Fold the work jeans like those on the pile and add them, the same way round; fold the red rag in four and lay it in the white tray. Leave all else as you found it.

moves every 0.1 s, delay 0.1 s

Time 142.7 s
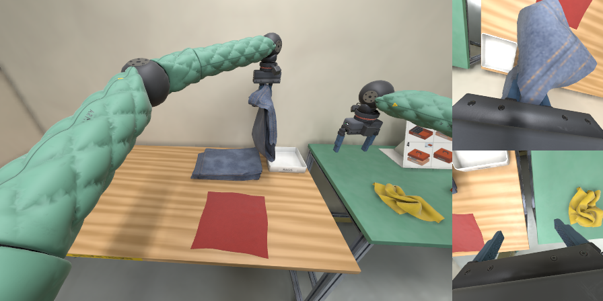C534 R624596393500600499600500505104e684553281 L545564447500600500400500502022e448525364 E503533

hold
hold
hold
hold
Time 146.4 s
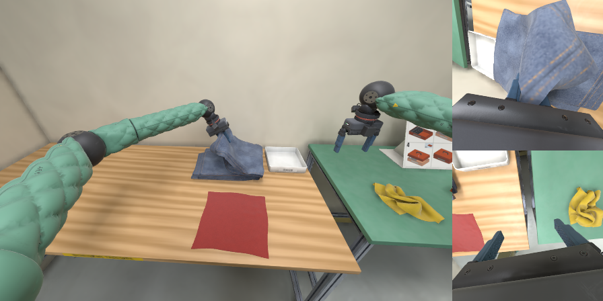C534 R625597393500600499600500505104e685553281 L504622451549587498413549505021e390572358 E503533

hold
hold
hold
hold
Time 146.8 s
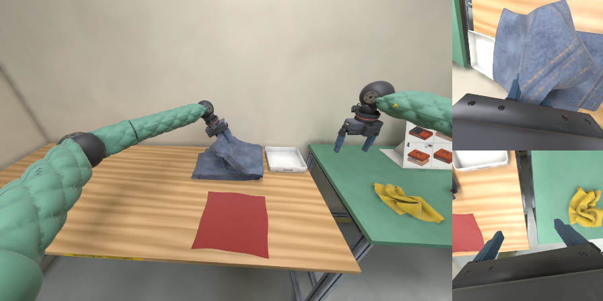C534 R625597393500600499600500505104e685553281 L503623451549587497413549505021e390573358 E503533

hold
hold
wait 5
L496499499
L492502499500499500500
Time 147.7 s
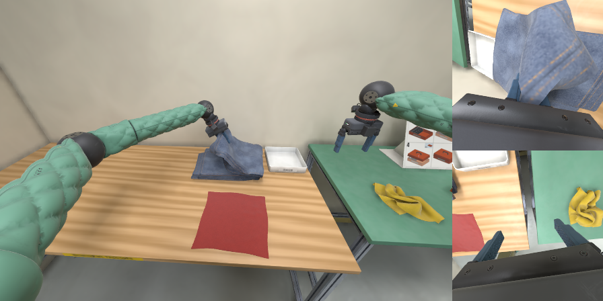C534 R625597393500600499600500505104e685553281 L503623451549587497413549505021e390573358 E503533

L486506500e502502501
L483508500500499501500e501504500
L480511501500499501500e500506499
L480514500500498502500e501511499
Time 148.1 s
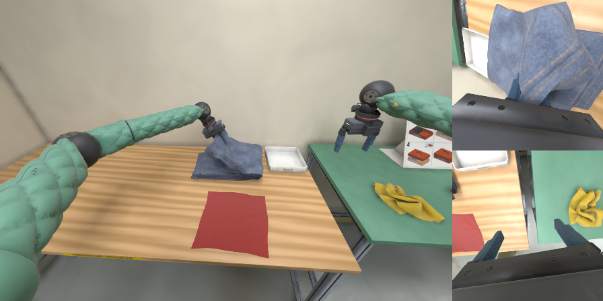C534 R625596393500600499600500505104e685553281 L498626451548588498412548504021e387572357 E503533

L481515501e501509499
L483515501500498501500e503511500
L483515501501499502500e503510500
L483517500e504512501
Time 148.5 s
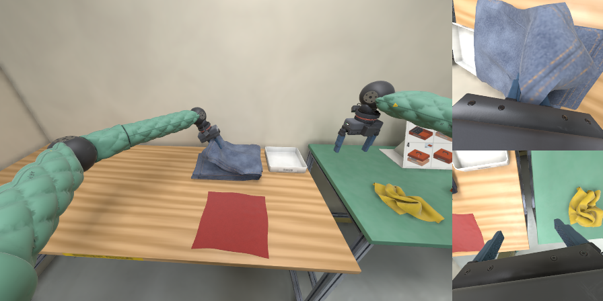C534 R625596393500600499600500505104e685553281 L491633452546589499411546501021e384575355 E503533

L483519500500500502500e505511501
L486519500e507511502
L491518500500499501500
L496517500501499501500
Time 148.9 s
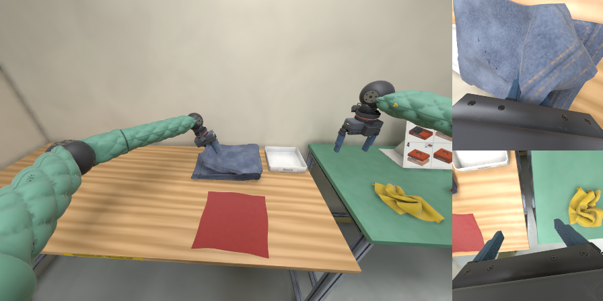C534 R625596393500600499600500505104e685553282 L485641453543590499410543502021e382578354 E503533

L499514499
L501510499
hold
hold
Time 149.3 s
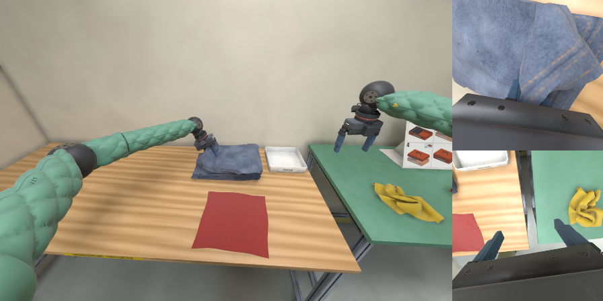C534 R625596393500600500600500505104e685553282 L485646453543590500410543502022e382580354 E503533

hold
hold
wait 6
L500499498
L500495498500500501510
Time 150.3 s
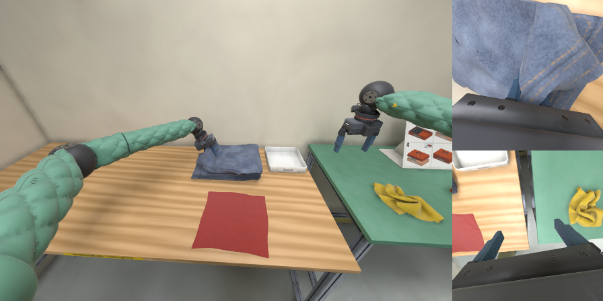C534 R625596393500600499600500505104e685553282 L485645453543590500410543502022e383580354 E503533

L499496499500500501508
L497499499500500500518
L494500499
L492501499500500501527
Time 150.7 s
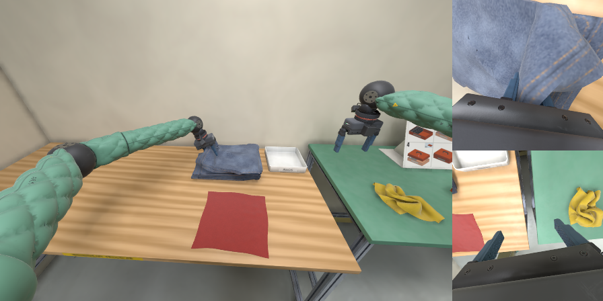C534 R625596393500600499600500505104e685553282 L484645453542591500409542502037e382580353 E503533

L491500499500500507500
L490499499500500512516
L490498500500500513500e519486511
L489499500500500511516
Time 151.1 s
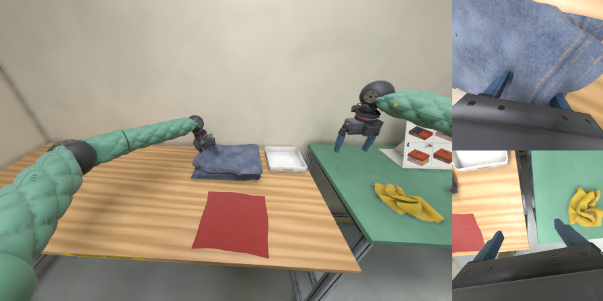C534 R625596393500600500600500505104e686553282 L481646453532595500405532502074e383578354 E503533

L488498500500500509500
L488498500501500507510
L490498500501500505500
L492499499500500504500
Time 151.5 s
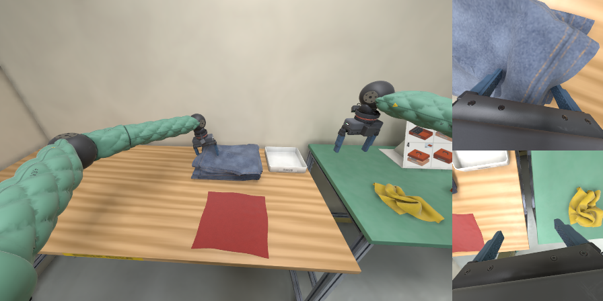C534 R625596393500600499600500505104e685553282 L476646454521598500402521502100e385573356 E503533

hold
hold
hold
hold
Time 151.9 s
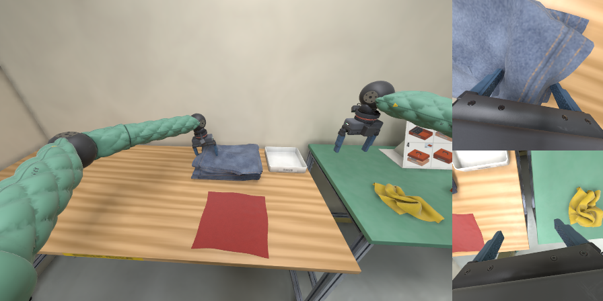C534 R625596393500600499600500505104e685553282 L475646454518598500402518502100e385572356 E503533

hold
hold
L498499500
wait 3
L497496500500500501500
L495492501500500503500
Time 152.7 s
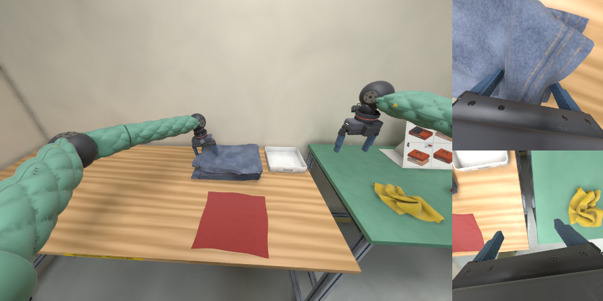C534 R625596393500600499600500505104e685553282 L475646454518598500402518502100e385572356 E503533

L492489501500500504500
L489488501500499505500
L483491501500499505500
L477493501500500505500e504494502
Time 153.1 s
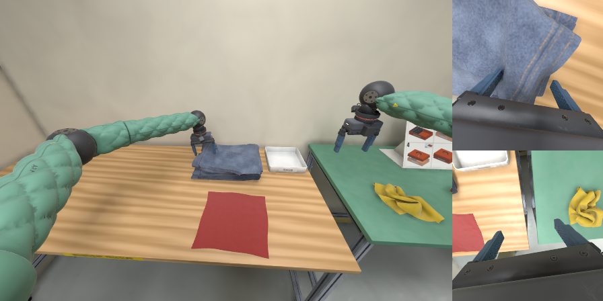C534 R625596393500600499600500505104e685553282 L472642455512599500401512501100e385569356 E503533

L470495501500500505500
L467495501501500505500
L465498499500500505500
L468499499500500504500
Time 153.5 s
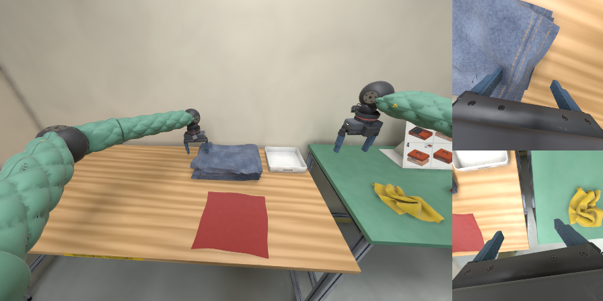C534 R625597393500600500600500505104e685553282 L460641456506600500400506502100e381566355 E503533

L469500500500500503500e497500498
L470499500500500503500
L471497500500500503500
L470496499
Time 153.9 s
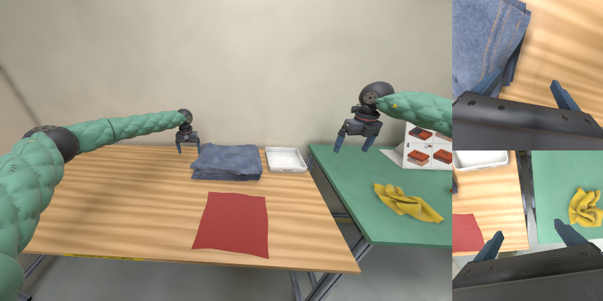C534 R625597393500600499600500505104e686553282 L448641456501600500400501502100e376565352 E503533

L470492500
L472488500
L475485501e498496499
L479483500e499494499
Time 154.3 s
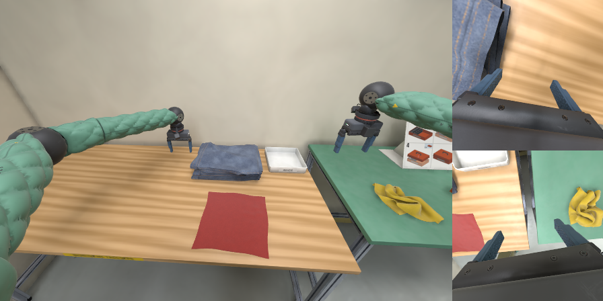C534 R625597393500600499600500505104e686553281 L436638456500600500400500502100e371564349 E503533

L482479500
L485477499
L489479499
L492479500
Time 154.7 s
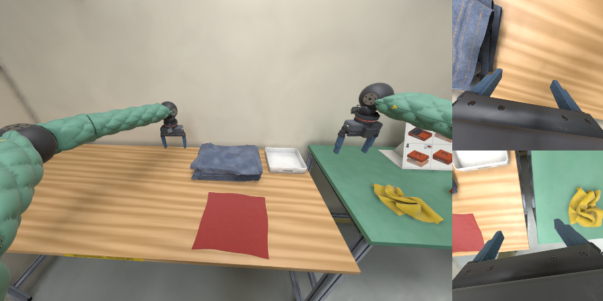C534 R625598393500600499600500505104e686554282 L430631457500600500400500502100e367561346 E503533

L494483500
L496488499
L498493499
hold
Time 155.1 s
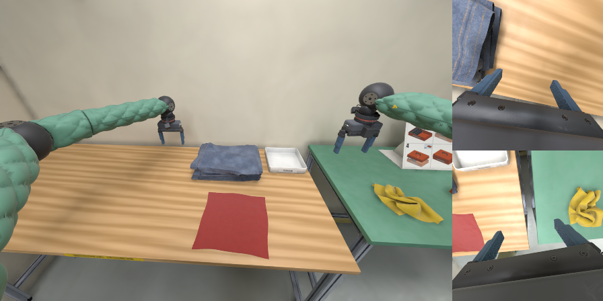C534 R625598393500600499600500505104e686554281 L428625457500600500400500502100e365558345 E503533

hold
hold
L505499501500499500493
L512499504500498500500
L523499507500496500493
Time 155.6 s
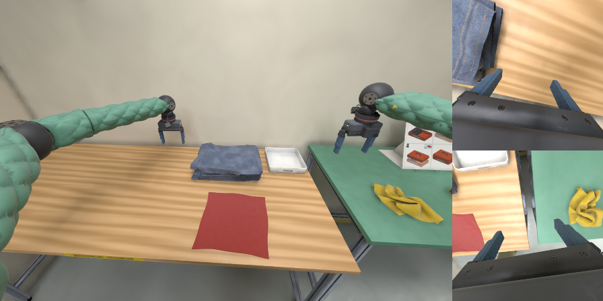C534 R625597393500600499600500505104e686554282 L429625458500600500400500501100e366558346 E503533

L530500510500494500493
L537500512500493500500
Re496502508 L540500512501492500500e544503523
L542500511501492500493
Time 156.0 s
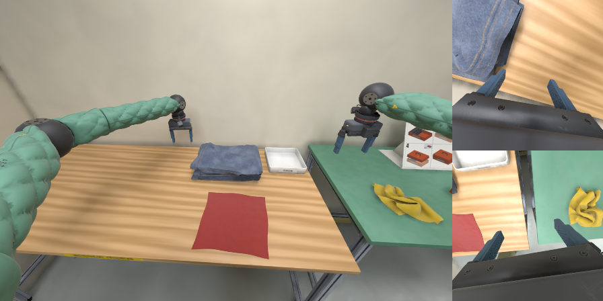C534 R625598393500600499600500505104e686554281 L443626462500600499400500492087e376560352 E503533

L543500510501491500500
L544502509500491500493
L545502508500491500500e550506519
L547504507500491500493e553506519
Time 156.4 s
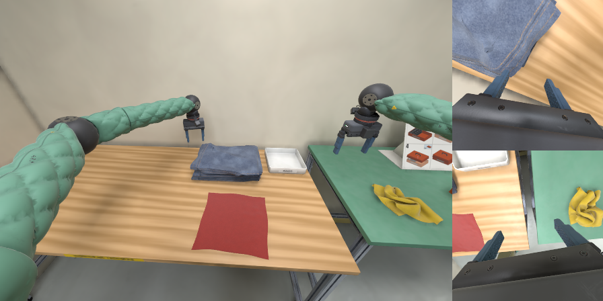C534 R625598393500600499600500505104e686554281 L460627467500600500402500480073e390561358 E503533

Re496501508 L547505506501491500500e552507516
L545507505501491500493
L539509503501492500500
L529517500500494500493
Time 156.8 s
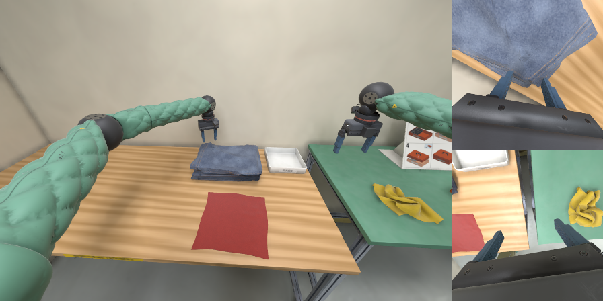C534 R625598393500600499600500505104e685554281 L479630469500600500406500467059e405561364 E503533

L519521500
L510521499500499500493
L504517499
L498510498501500500493
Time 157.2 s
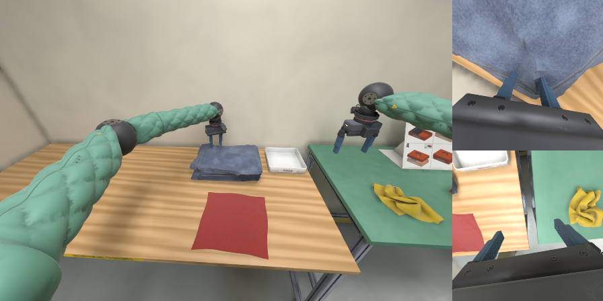C534 R625598393500600499600500505104e685554281 L487638470499600500407499463045e414566365 E503533

L492505499
L484502500500500499493e506505501
L480502501
L472501503500499500493
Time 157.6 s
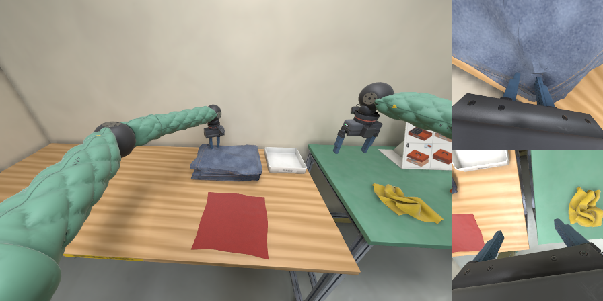C534 R625598393500600500600500505104e685554281 L483641470500600500407500463031e413568365 E503533

L469501503
L465500503500500500493
L466499502
L465498502501500500494e494503498
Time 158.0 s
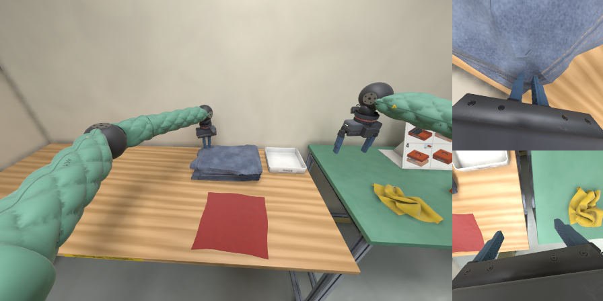C534 R625598393500600499600500505104e685554281 L471642472500600500407500463017e406568364 E503533

L466497500e494501499
L467494499500499500500e495501499
L468492498500497500500
L471489497500494500500
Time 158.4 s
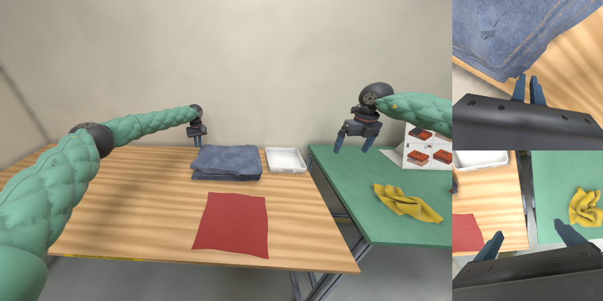C534 R625597393500600500600500505104e685553281 L458640472500600500408500462011e398566361 E503533

L475487494500491500500
L477486491500489500500
L478484490500488500500
L481480488500488500500
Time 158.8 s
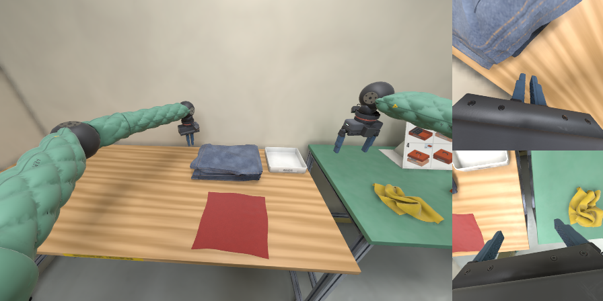C534 R625597393500600499600500505104e685553281 L448636470500600500413500450011e389564358 E503533

L483479486500489500500e491492497
L487480486500490500500
L490483487500492500500
L494487489500494500500
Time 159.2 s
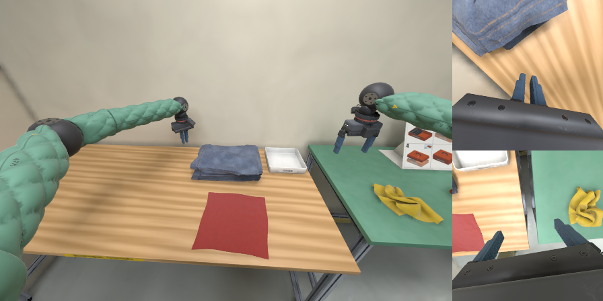C534 R625598393500600500600500505104e686554281 L442629465500600501422500437011e380560354 E503533

L496490492499496500500
L498494496
L499497498500499499500
hold
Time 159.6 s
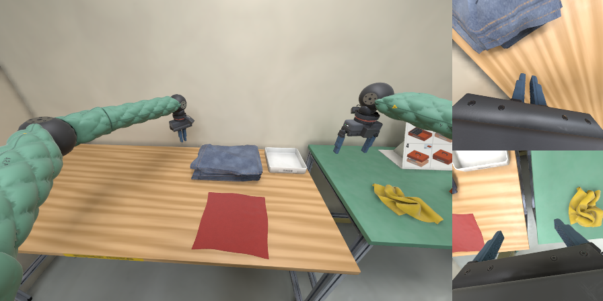C534 R625598393500600499600500505104e686554281 L441625463499600500425499434011e377559353 E503533

hold
R494499497500502500495 L499498493500499500504
R490501495500505500491 L499498487500498500508
R484503493500507500500 L500499481500496500500
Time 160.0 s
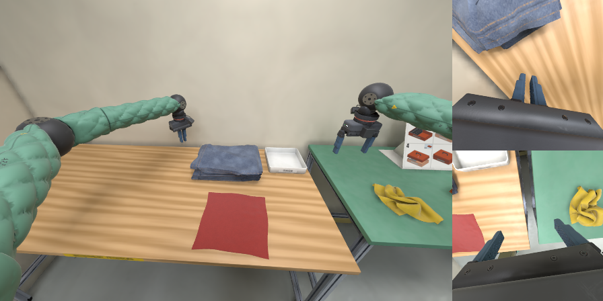C534 R624598392500600499600500503099e685554281 L441625461500600500426500433013e376559352 E503533

R480504492500509500495 L501499475500495500504e493500497
R474506490500512500500 L502499469500494500500
R470509488500515500495 L502499464500492500505
R464512486500518500500 L504500457500491500500
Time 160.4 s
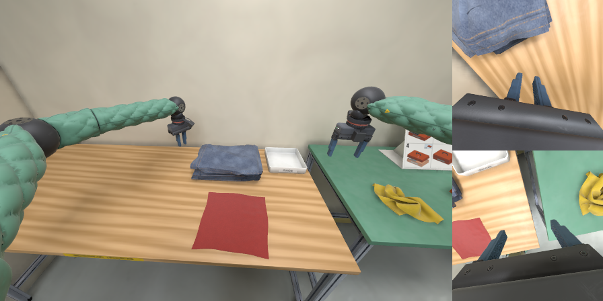C534 R615601389500600499599500488085e685554283 L442625451500600501431500427028e369557348 E503533

R463513486500519500495e493503515 L504500455499490500504e482502489
R462515485500520500500 L505501453499490499500e483502488
R461516485500520500496 L506501453499490499504e484502488
R461517485500520500500 L507501455500490500500e487503490
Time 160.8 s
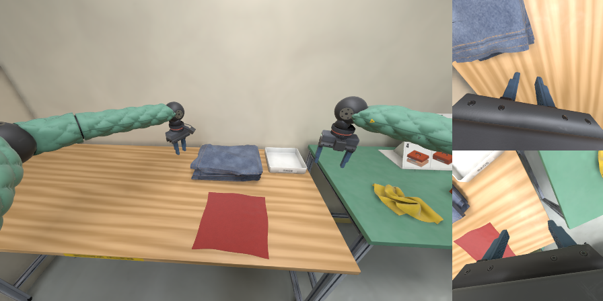C534 R601607384500600499592499461076e683556287 L444626433500600501442500418036e359557341 E503533

R462517485501520500495 L508501456499489500504e489503491
R463518485501520500500 L508502457499490500500e489504491
R463519484500520501495 L508503458499490500504e490505492
R464519484500520501500 L509504459500491500500e493504494
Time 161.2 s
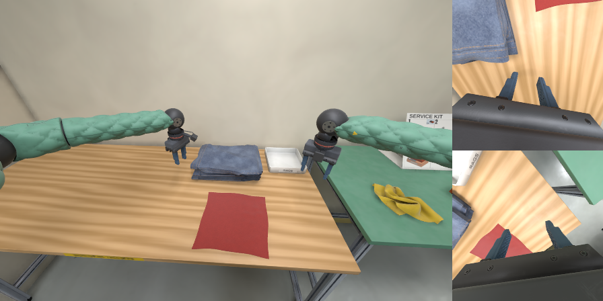C534 R586615378501600500577500437066e680558293 L447627415499600500455500411044e352557335 E503533

R465520485500520500495 L512506459500493499505e495504496
R465521485500520500500 L514508460499494499500
R465521486500520500496 L516511462499494500504
R467523485500520500500 L520514463500494500500
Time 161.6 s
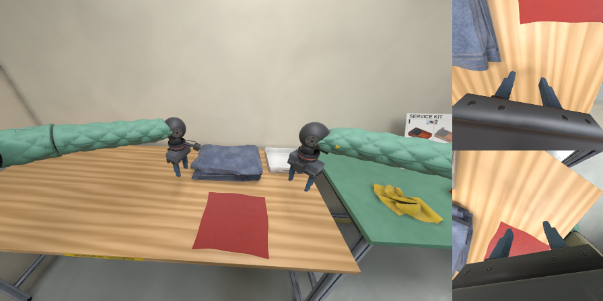C534 R571624372500600500556500417057e676561300 L453631399500600500465500406053e347558331 E503533

R467523485500520500497 L522516464500494500500
R467525485500520501500 L524518464499494500500
R467526485501520501500 L526519464499494500500e512512511
R468528485500520500500 L528522465500494500500e514511513
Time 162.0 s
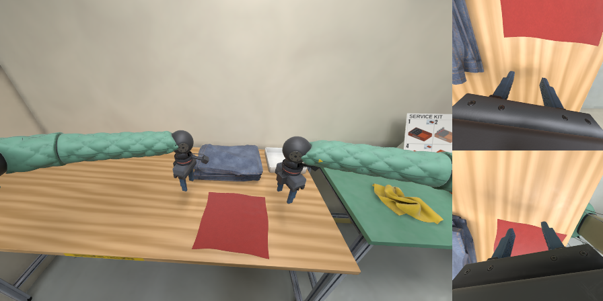C534 R558634367500600500530500405054e670567308 L462638385499600500473500404053e348562332 E503533

R470527486500519500500e481517521 L528521468500494500500
R471527486500518500500 L528522470500494500500
R476523488501516500500 L525519474500494499500
R479521489500514500500 L521518477500495499500
